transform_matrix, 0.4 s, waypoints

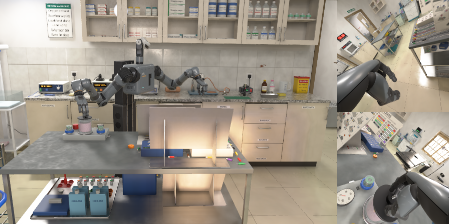R 10 -644 167, 2 0 -100, 82 -58 1, 37, tips 16 19 123, 26 73 125, 6 73 124, -13 42 61. L 520 286 221, 1 0 -100, -95 30 -1, 12, tips 17 -27 123, 25 -66 125, 6 -44 75, -13 -40 67. Base. Camera 1360 -2064 656, -43 87 -24, 89 45 2
right matrix: 0.579 0.815 0.016 0.010 0.815 -0.579 0.004 -0.644 0.012 0.011 -1.000 0.167; gripper: 0.037; thumb: 0.016 0.019 0.123; index: 0.026 0.073 0.125; middle: 0.006 0.073 0.124; ring: -0.013 0.042 0.061
left matrix: -0.300 -0.954 0.007 0.520 -0.954 0.300 0.003 0.286 -0.005 -0.005 -1.000 0.221; gripper: 0.012; thumb: 0.017 -0.027 0.123; index: 0.025 -0.066 0.125; middle: 0.006 -0.044 0.075; ring: -0.013 -0.040 0.067
base: 0.000 0.000 0.000

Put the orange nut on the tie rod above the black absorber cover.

right matrix: 0.543 0.840 0.016 0.017 0.840 -0.543 0.004 -0.644 0.012 0.011 -1.000 0.210; thumb: 0.017 0.019 0.123; index: 0.026 0.074 0.125; middle: 0.006 0.074 0.124; ring: -0.013 0.041 0.066
left matrix: -0.300 -0.954 0.007 0.520 -0.954 0.300 0.003 0.286 -0.005 -0.005 -1.000 0.222; middle: 0.006 -0.044 0.074; ring: -0.013 -0.040 0.066
